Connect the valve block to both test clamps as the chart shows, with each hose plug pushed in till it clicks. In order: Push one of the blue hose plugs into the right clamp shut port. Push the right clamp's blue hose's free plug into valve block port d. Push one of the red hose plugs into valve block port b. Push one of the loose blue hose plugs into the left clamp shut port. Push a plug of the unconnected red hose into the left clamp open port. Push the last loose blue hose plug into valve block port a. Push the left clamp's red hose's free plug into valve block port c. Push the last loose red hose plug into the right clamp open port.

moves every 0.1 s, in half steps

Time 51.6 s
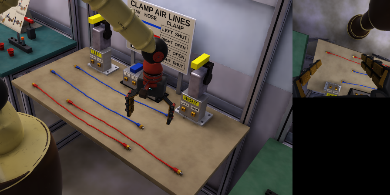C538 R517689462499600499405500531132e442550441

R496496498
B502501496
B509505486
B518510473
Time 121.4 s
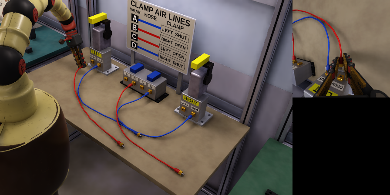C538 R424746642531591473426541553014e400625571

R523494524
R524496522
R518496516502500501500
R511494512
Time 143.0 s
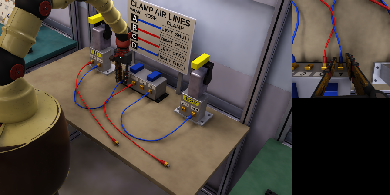C538 R484746607499600498419500558032e446601545

R498470477500502500500
R496448457500508500500
R496446441500520500500
R497462430500532500500
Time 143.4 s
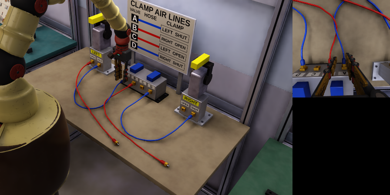C538 R483738600499600499423500564032e445591540

R500480425500538500500
R502488426500540500500
R501496423500540500500
R501496423500538500500
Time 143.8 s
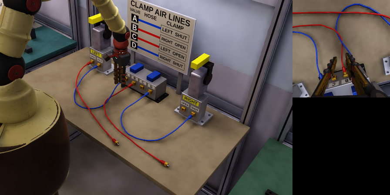C538 R483736584500600500445500583032e445583531

R500496420499538502500
R502496421497538501500
R502498421498538499500
R501498423500538500500
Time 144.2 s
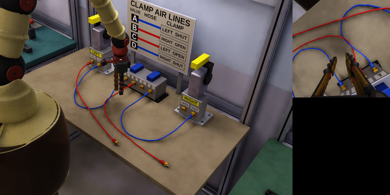C538 R483736568500600500470500595032e446579523

R501496423500538500500
R501496423500538500500
R499498422500538500500
R501498423498538499500
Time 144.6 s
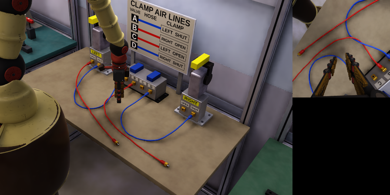C538 R483736552500600501499499600032e447575515

R502498421498538499500
R501496423499538502500
R501496423499538502500
R501498423498538499500
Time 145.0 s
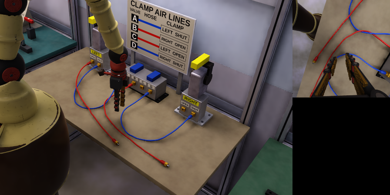C538 R484735535500600501527499596032e449571506

R501498423498538499500
R501498423500538500500
R499502422500538500500
R498506423497538501500
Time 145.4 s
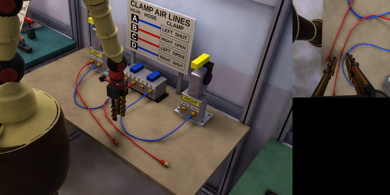C538 R484736519500600501553499585032e451570497

R502510426497538501500
R500518427498538499500
R500526432498538499500
R499530441498534499500
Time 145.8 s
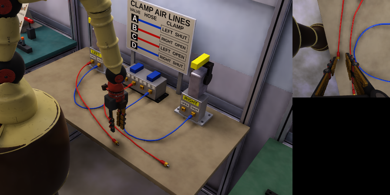C538 R484740504500600501575500566032e455571490

R499520464498520499500
hold
hold
hold
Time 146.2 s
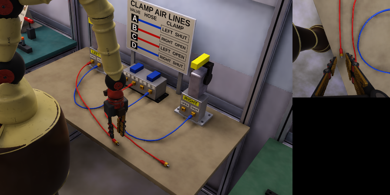C538 R484743499500600500581500559032e457573488

R498498499500500500500
hold
hold
R497496501
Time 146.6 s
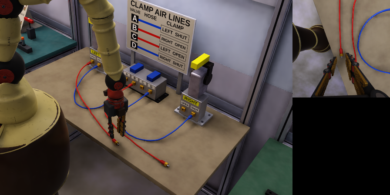C538 R484743499500600500581500559032e457573488

hold
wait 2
R498498499
hold
R496498500
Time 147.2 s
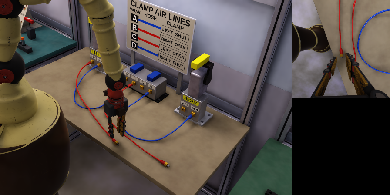C538 R484743500500600500581500559032e457573489

hold
hold
hold
hold
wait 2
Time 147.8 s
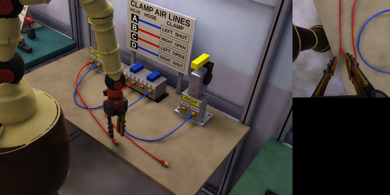C538 R484743500500600500581500559032e457573489

R494512506500496500500
R488526511500494500500
R484534514500492500500
R486534515503492499500
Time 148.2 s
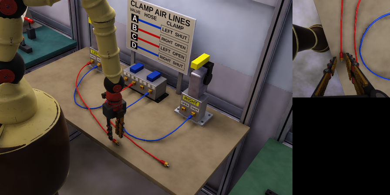C538 R482749502500600500578500563032e459578492

R489536507
R493536500
R498530499e514532508
R498522499
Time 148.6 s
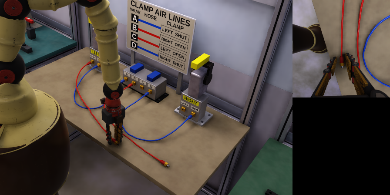C538 R481757503500600501577500564032e463585494

R498510499
R498506499500500500490
R498506499500500500468
hold
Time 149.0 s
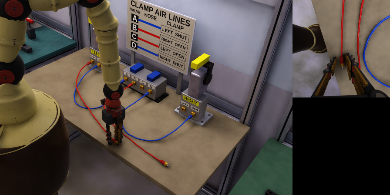C538 R481757503499600500577500564031e464586494

hold
hold
hold
R502506501501500498500
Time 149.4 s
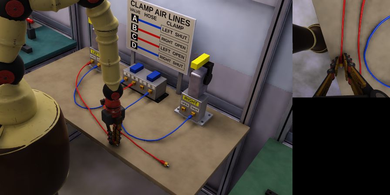C538 R481757502499600500577500564015e464586494

R502504501
hold
hold
hold
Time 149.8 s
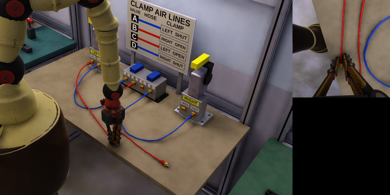C538 R481757502499600500577500564015e464586494

hold
R502476508501494498500
R504450517501486498500
R503434521500476500500
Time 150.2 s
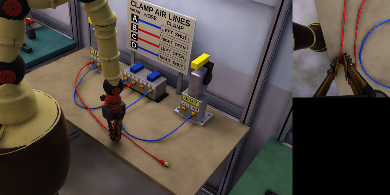C538 R482751505500600501572499569014e461582494

R501436522499466502500
R504442531500462500500
R508450540500464500500
R513462548499464502500
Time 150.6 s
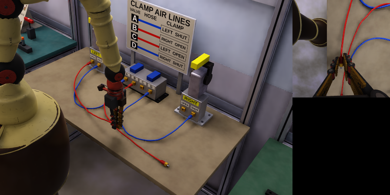C538 R483740512500600500551500586014e454573495

R516472554501462503500
R516482557502462501500
R517490560503464499500
R515496559500464500500
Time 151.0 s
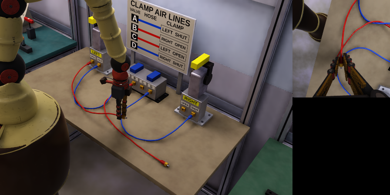C538 R487737525499600500526500597014e452572500

R517496560500464500500
R515496559500462500500
R515498559503462499500
R517498560503464499500
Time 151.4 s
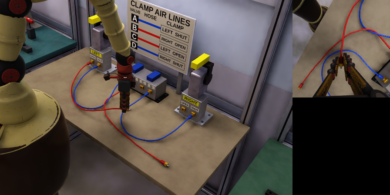C538 R491738538499600500498500600015e453575507

R517496560502464501500
R518498558500464500500
R517498560500462500500
R515498559500462500500
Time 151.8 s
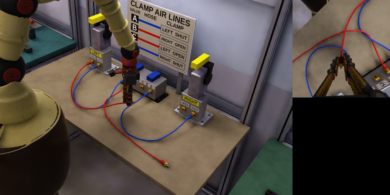C538 R495738551499600499471501596015e454579514

R515498559500464500500
R516498557502464501500
R516498557502464501500
R515502559500464500500
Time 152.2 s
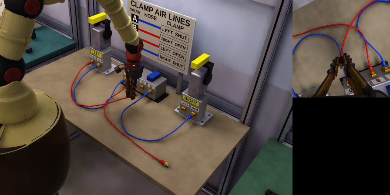C538 R499738564498600498446501584015e455583521

R512508560499462502500
R508514559501462503500
R506518555502464501500
R500526549502468501500
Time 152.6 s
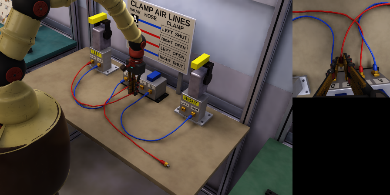C538 R501742577497600497425500566015e457591528

R496528540500472500500
R493518522500482500500
R497502508503494499500
hold
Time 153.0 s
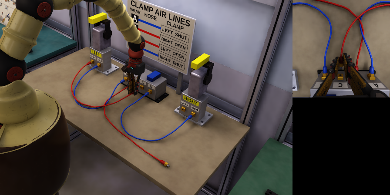C538 R500746582497600497419500558015e457596533

hold
hold
hold
R501498498
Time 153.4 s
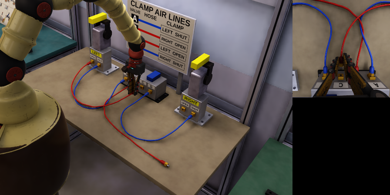C538 R501746581497600497419499558015e457596533

R502496497
hold
hold
hold
hold
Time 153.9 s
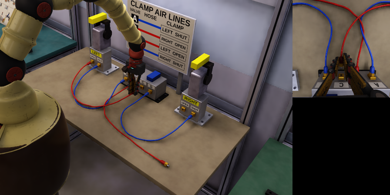C538 R501746581497600497419499558015e457596532

R506498509500498500500
R514498518
R517498522
R513498517501500498500
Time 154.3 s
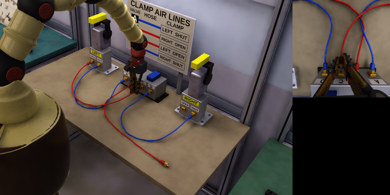C538 R503746585497600497418500558015e459598534

R510496511
R509494508
R509494508
R507496507
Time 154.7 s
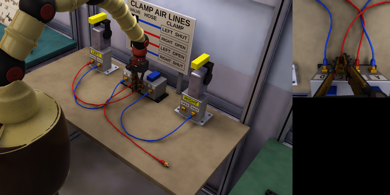C538 R505746587498600497418500558015e459599535

R506498506
hold
hold
R506498506
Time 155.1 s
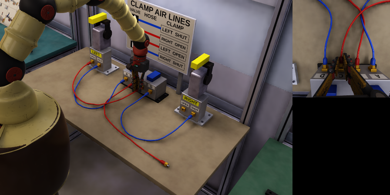C538 R506746588498600497418500558015e459600535

R510498511
R512498515
R514498516
hold
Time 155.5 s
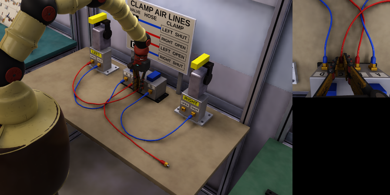C538 R507746589497600496418500558015e460602536

hold
hold
R504496505
R500496500
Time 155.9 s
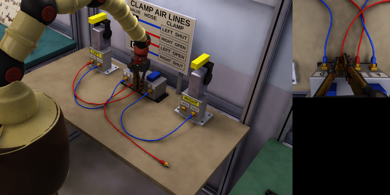C538 R507746589497600496418500558015e460602536

R498496496
R496496495
hold
hold
